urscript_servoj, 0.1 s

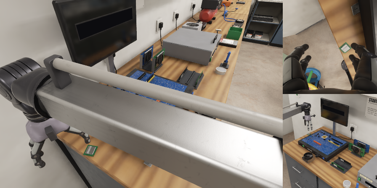R joints -6 258 287 0 -90 120, 1071 107 65, 1 0 -100, -41 -91 0, 112, tips 19 -64 147, 18 64 147, -18 64 147, -18 -65 147. Torso joints 831. Camera 745 184 476, 40 -65 -65, -85 -52 -1
servoj([-0.1037, 0.258, 0.287, 0.0016, -1.5646, 2.0931])
rq_move(28)
set_thumb([0.019, -0.064, 0.147])
set_index([0.018, 0.064, 0.147])
set_middle([-0.018, 0.064, 0.147])
set_ring([-0.018, -0.065, 0.147])
set_torso([0.831])

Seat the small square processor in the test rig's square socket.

servoj([-0.0947, 0.254, 0.282, 0.0017, -1.5648, 2.0845])
rq_move(59)
set_thumb([0.019, -0.057, 0.146])
set_index([0.018, 0.053, 0.146])
set_middle([-0.018, 0.055, 0.146])
set_ring([-0.018, -0.055, 0.146])
